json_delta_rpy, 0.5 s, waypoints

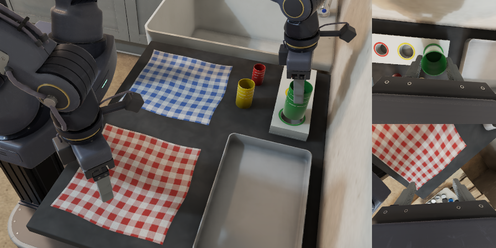R 363 -290 144, 0 0 -100, 77 -64 -1, 81. L 681 86 115, 20 0 -98, 1 -100 0, 50. Base. Camera 629 -592 676, -21 65 -73, 95 31 0

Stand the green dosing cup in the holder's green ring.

{"right": {"position": {"x": 0.2, "y": 0.0, "z": 0.0}}, "left": {"position": {"x": -0.4, "y": 0.8, "z": -12.7}, "grip": 0.41}, "base": {"forward": 0.1, "left": -0.2, "turn_left": 0.0}}
